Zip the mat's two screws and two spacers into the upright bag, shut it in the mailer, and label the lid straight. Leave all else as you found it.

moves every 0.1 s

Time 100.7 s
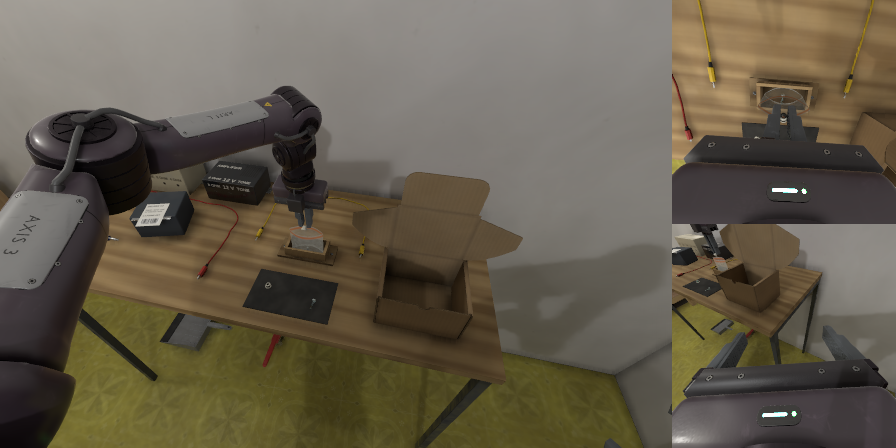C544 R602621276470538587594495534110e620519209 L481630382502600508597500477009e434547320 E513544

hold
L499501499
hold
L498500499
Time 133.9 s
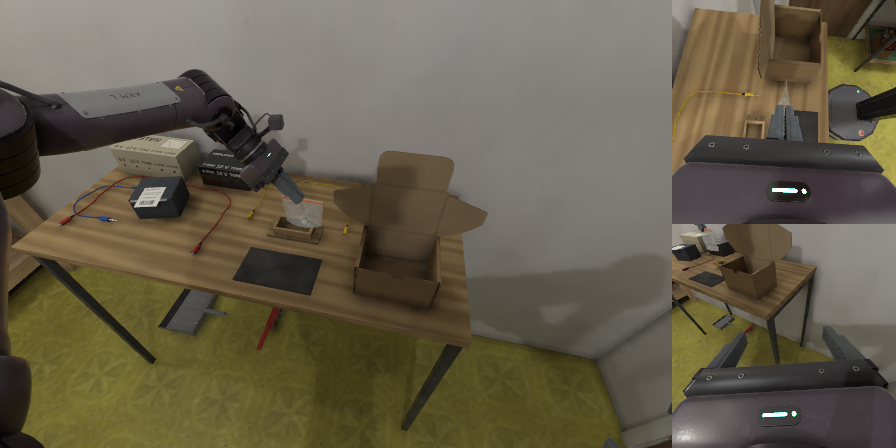C544 R602621276470538587594495534110e620519209 L480609379563576485477500403002e415535311 E513544

hold
hold
hold
hold
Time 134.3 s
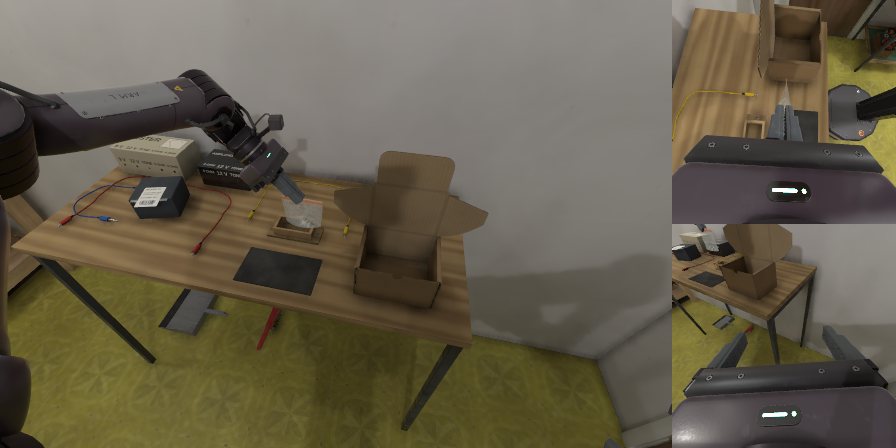C544 R602621276470538587594495534110e620519209 L480608379563576485477500403002e415535311 E513544

hold
R499500502
R499500504500499501500
R499501506501498501500e501505493
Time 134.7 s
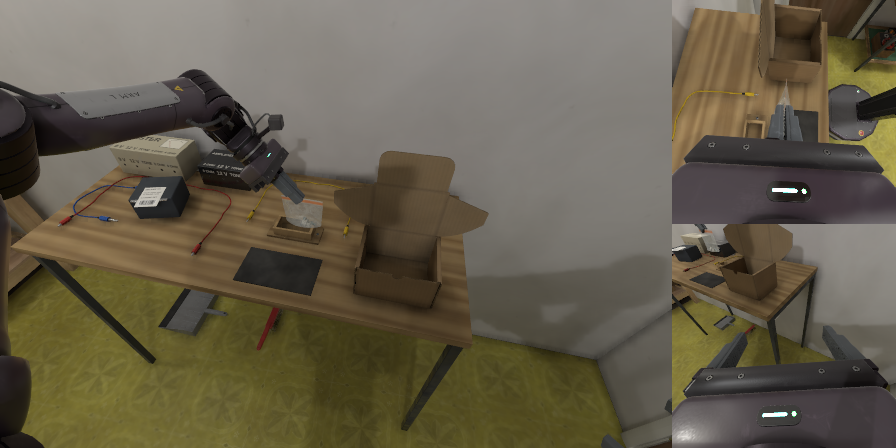C544 R602621277470538587594496534110e621520209 L480608379563576485477500403002e415535311 E513544

R499502508501497501500e501506489
R500501510501497501500e502507489
R500502513500497501500e502509490
R500504515500497501500e503512489
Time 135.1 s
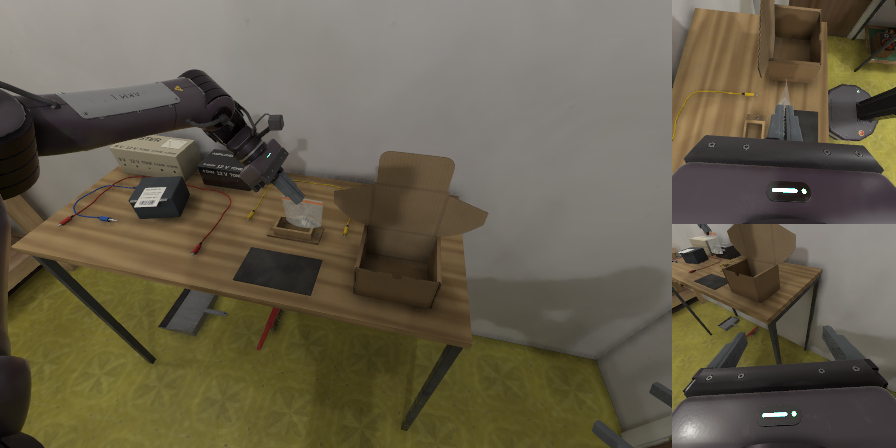C544 R602622283464537586592497539110e621523204 L480608379563576485477500403002e415535311 E513544

R500505516500496501500e503514487
R501507517499495500500e504517488
R501510517499495499500e505520490
R501511517498495499500e505522491
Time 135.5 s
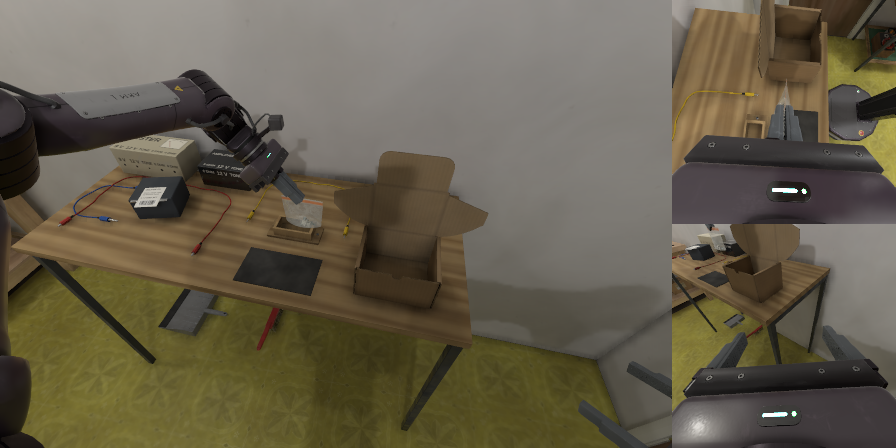C544 R602626291458537583589498546110e623530199 L480609379563576485477500403002e415535311 E513544

R500513518497495498500e505524492
R499513520497494497500e506526497 L499499499
R498511522497493497500e506528499
R497509524497492498500e506528502
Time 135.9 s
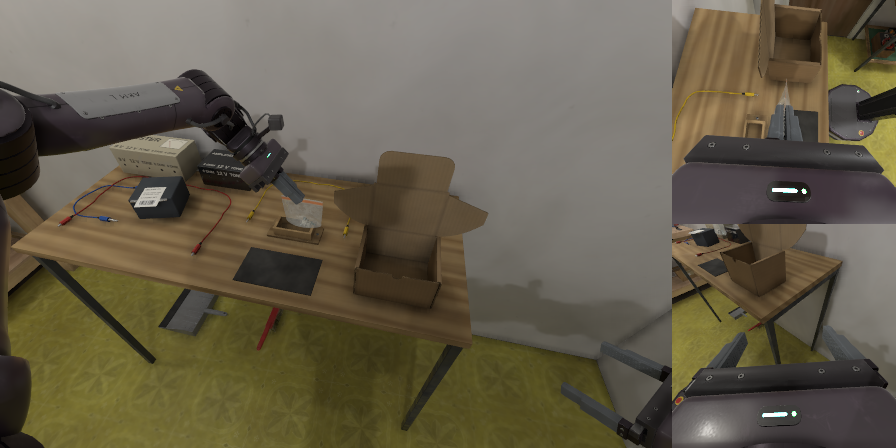C544 R602632300451542576584497555110e625541197 L480608379563576485477500403002e415535311 E513544

R496506526497492498500e507529509
R495503527497492497500e507527512
R494499527497491496500e506524515
R492496525496490496500
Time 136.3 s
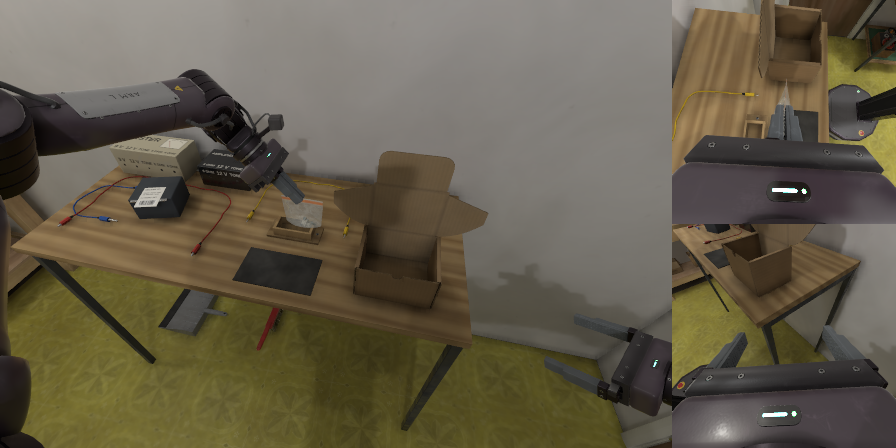C544 R600633311444547569576497564110e628552201 L480608379563576485477500403002e414535311 E513544

R491494523495489496500
R491492522496489495500
R490491519496488494500e504512529
R490489516495487494500e503507532
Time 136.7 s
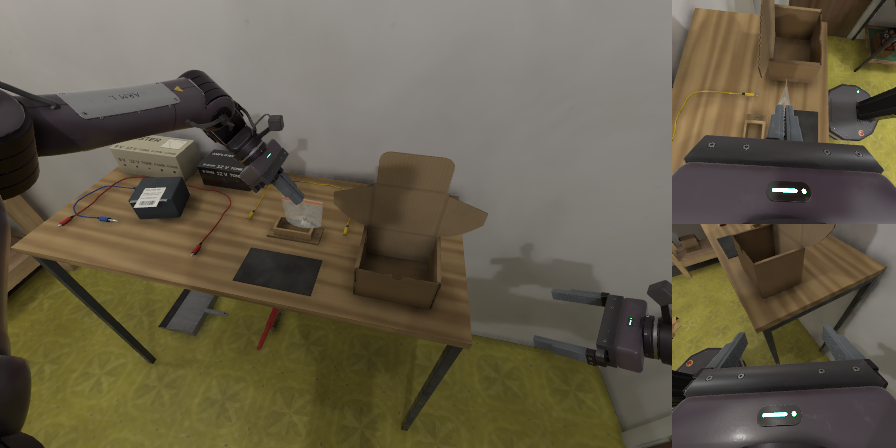C544 R596630322436556553562496578110e629559211 L480609378563576485477500403002e414536311 E513544

R491486513495487493500e503503534
R491482511495487492500e500500533
R492479508496488492500e500495531
R494479504496488493500e497492530
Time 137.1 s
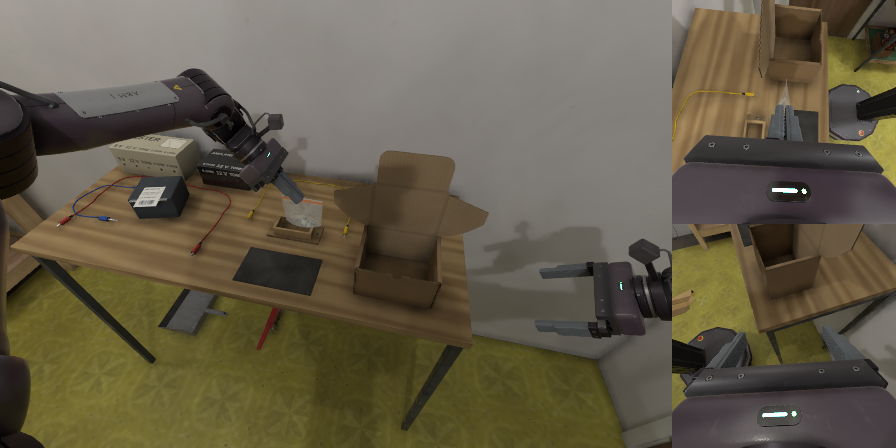C545 R593623326435566536545496589110e630558223 L480608378563576485477500403002e414535311 E513544

R496477503496489493500
R497476501496490493500
R498476499496491493500
R498476498496493494500
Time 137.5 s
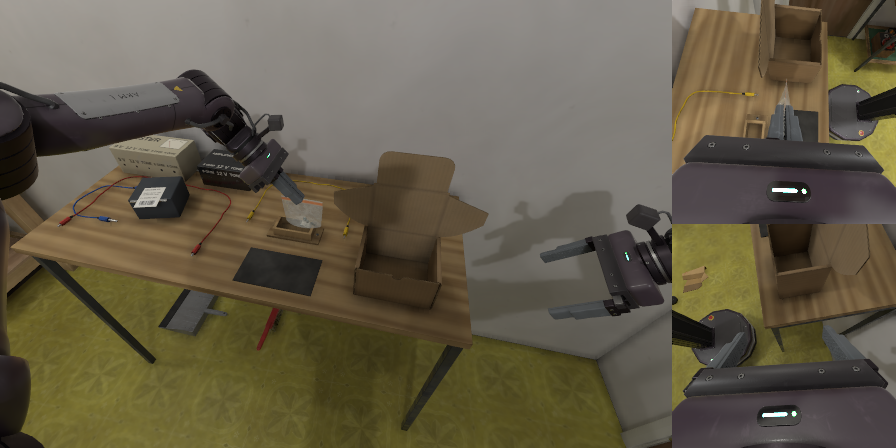C545 R592614327437574524533497594110e629554234 L480609378563576485477500403002e414535311 E513544

R499478497497494494500e495484518
R500480497497495495500
R500482497498496496500
R499486497498496497500
